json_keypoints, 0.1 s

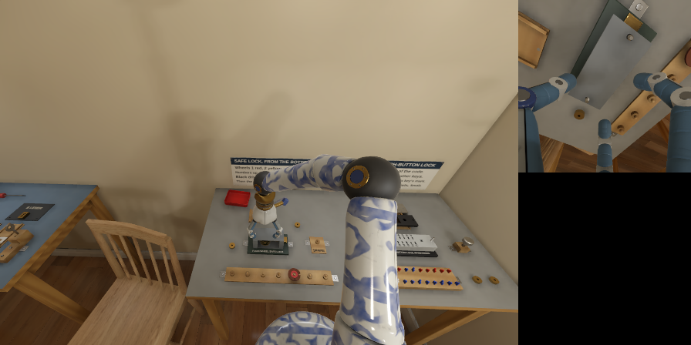R 509 151 111, 0 -1 -100, -100 -4 0, 74, tips 0 -45 147, 39 23 147, -39 23 147. Base. Camera 25 154 806, 77 3 -64, 4 -100 0
{"arm": {"points": [508.7, 152.0, 231.0, 555.9, 153.3, 111.1, 461.7, 149.3, 111.0], "thumb": [0.0, -44.7, 146.6], "index": [39.4, 22.8, 146.6], "middle": [-39.0, 22.7, 146.6]}, "base": [0.0, 0.0, 0.000]}

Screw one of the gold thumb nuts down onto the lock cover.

{"arm": {"points": [504.6, 196.3, 233.1, 540.9, 202.5, 113.1, 468.7, 188.7, 113.1], "thumb": [0.0, -33.0, 146.6], "index": [29.4, 16.8, 146.6], "middle": [-29.0, 16.6, 146.6]}}
